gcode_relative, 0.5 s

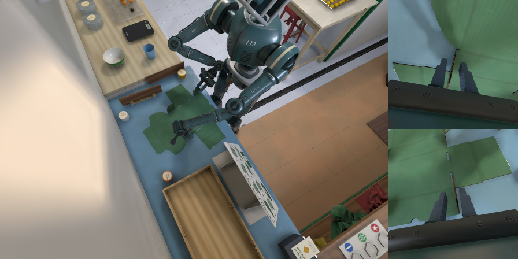R 309 -99 55, 76 -4 -65, -5 -100 1, 25. L 563 116 40, -25 2 -97, -5 -100 0, 25. Base. Camera 777 457 1129, -23 -30 -93, -79 62 0

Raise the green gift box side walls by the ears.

T1 G91 G1 X-0.3 Y-0.3 Z-0.3 A0.0 B-0.2 C0.0 S17.8
T2 G91 G1 X-0.1 Y-0.5 Z0.1 A0.1 B0.1 C0.1 S17.7
